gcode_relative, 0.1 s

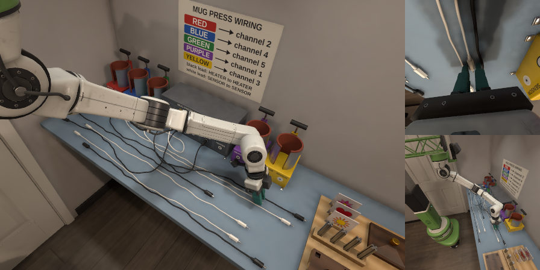R 738 -420 19, 0 -35 -94, 100 1 0, 17. Base. Camera 228 -443 736, 63 36 -69, 55 -83 8

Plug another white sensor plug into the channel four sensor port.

G91 G1 X-0.3 Y4.7 Z0.2
